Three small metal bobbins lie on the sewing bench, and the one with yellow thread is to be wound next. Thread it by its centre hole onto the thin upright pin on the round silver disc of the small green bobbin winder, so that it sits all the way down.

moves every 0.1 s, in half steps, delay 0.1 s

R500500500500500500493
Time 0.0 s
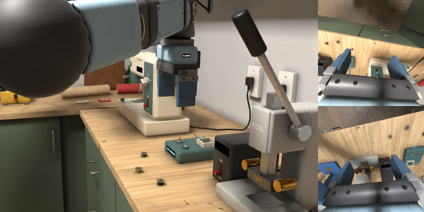C514 R511541424500600500464500593094e474508332 L436529514500600500464500593094e376496593

R496508511
R487518527500500500487
R480532543
R476542554500500500493
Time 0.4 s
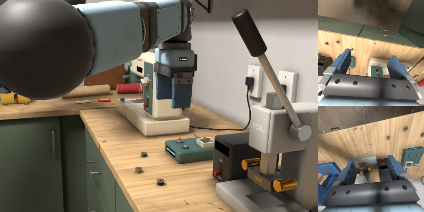C514 R509545429500600500464500593080e475510336 L436529514500600500464500593094e376496593

R470552565
R466560574500500500493
R463566579
R463570579500500500492
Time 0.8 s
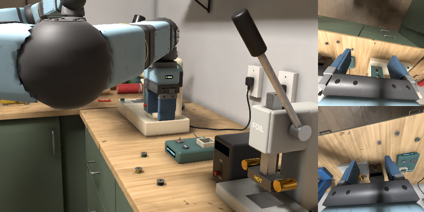C514 R501558445500600500464500593066e478516348 L436529514500600500464500593094e376496593

R466570574
R467574572502500500493
R469580567
R470586563500500500493
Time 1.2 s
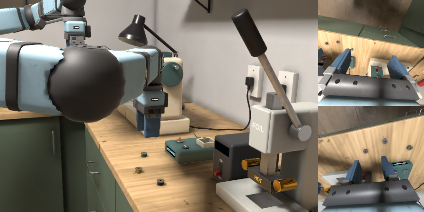C514 R494574461500600500464500593051e480524362 L436529514500600500464500593094e376496593

R476584552
R482576540
R489564525
R494552511
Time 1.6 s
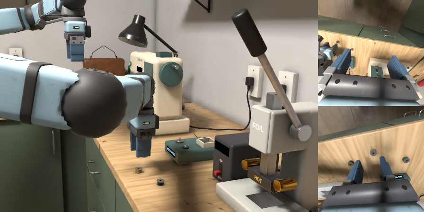C514 R490591470500600499464500593044e479532372 L436529514500600500464500593094e376496593

R497536505
R498522502
hold
R500502500
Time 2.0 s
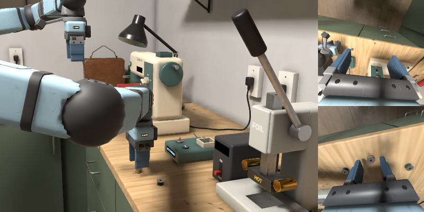C514 R489597471500600500464500593044e478535373 L436529514500600500464500593094e376496593

hold
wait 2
R500514500
R500526500
R498528500
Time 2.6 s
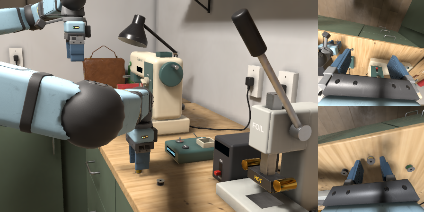C514 R489599471500600500464500593044e478537373 L436529514500600500464500593094e376496593

R498520500
R500510500
hold
hold
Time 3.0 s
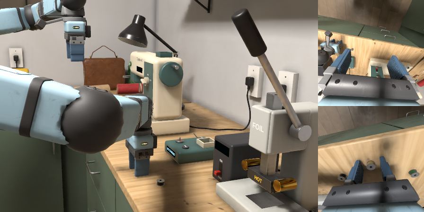C514 R489602471500600500464500593044e477538373 L436529514500600500464500593094e376496593

R500500500500500500460
R500500500500500500460
R500498500500500500460
R500498500500500500471
R500500500
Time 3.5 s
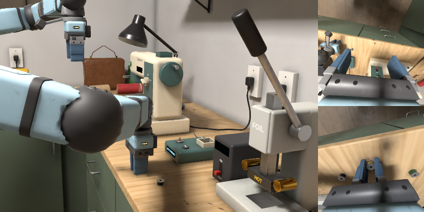C514 R489602471500600500464500593019e477538373 L436529514500600500464500593094e376496593

hold
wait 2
R502482502
R505462507
R514446518
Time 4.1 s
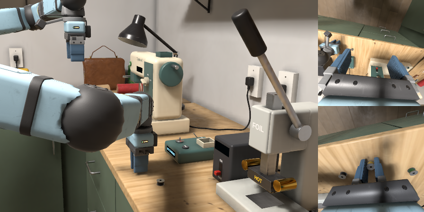C514 R490598471500600500464500593019e478536373 L436529514500600500464500593094e376496593

R522442528
R535444544
R547450560
R555460569
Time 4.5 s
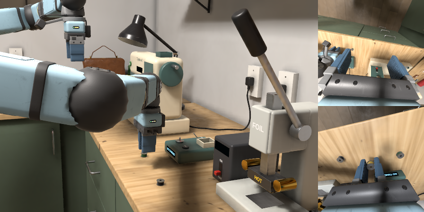C514 R497586481499600500464500593019e478530383 L436529514500600500464500593094e376496593

R557470572
R560480576
R560488574
R552496567
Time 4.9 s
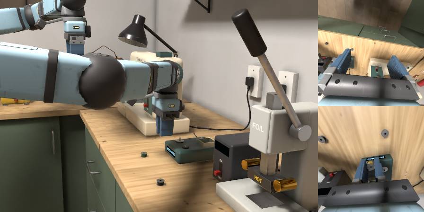C514 R510581497499600499464500593019e474527404 L436529514500600500464500593094e376496593

R546500556
R537504544
R527504531
R516504519
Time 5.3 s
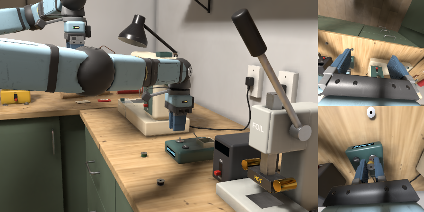C514 R518581507499600500464500593019e466525422 L436529514500600500464500593094e376496593

R508502511
hold
R502500500
hold
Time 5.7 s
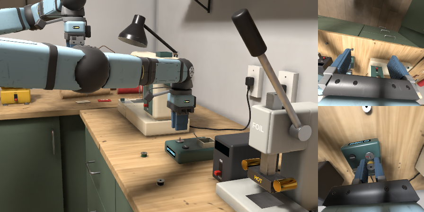C514 R519582509500600500464500593019e464525425 L436529514500600500464500593094e376496593

hold
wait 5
R502508500
R504518497
R502522498
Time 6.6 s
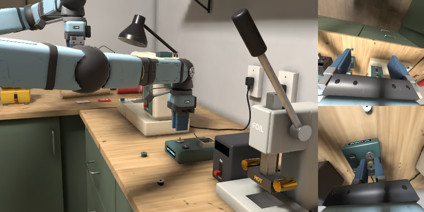C514 R519583508500600500464500593019e464526426 L436529514500600500464500593094e376496593

R502522498
R502520498
R500516500
R500512500
